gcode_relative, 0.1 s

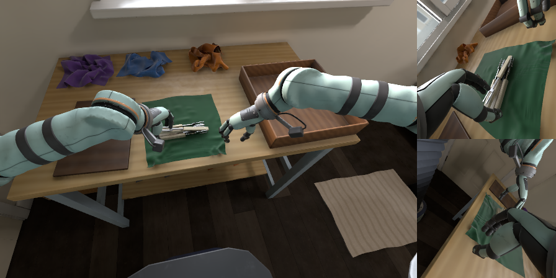R 458 -160 61, 1 3 -100, 14 99 3, 30, tips 12 18 105, 17 60 105, 4 61 105. L 511 32 56, 2 -1 -100, -85 53 -2, 42, tips 13 -12 104, 18 -66 105, 4 -69 105. Base. Camera 202 -16 488, 52 -14 -84, -18 -98 5

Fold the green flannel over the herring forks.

T1 G91 G1 X-0.9 Y3.9 Z-1.3 A0.1 B0.0 C0.9 S30.1
T2 G91 G1 X-4.4 Y2.3 Z0.1 A-0.5 B-0.1 C-4.0 S35.1
T2 M100 (thumb) 0.1 2.6 0.0
T2 M100 (middle) 0.0 3.6 0.0
